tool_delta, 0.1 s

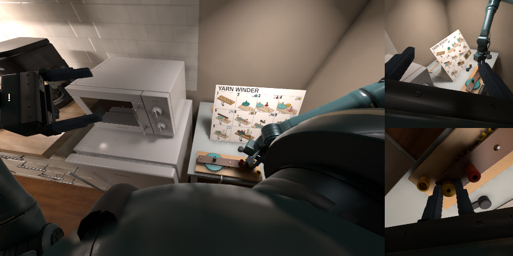R 264 538 262, 0 100 1, -79 0 61, 22. L -223 160 239, 89 7 44, 39 38 -84, 110. Base. Head -28 49. Camera 1420, 0 75 66, 100 0 0

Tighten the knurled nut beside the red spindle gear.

R500502501499500553494 L500500500 B500500500
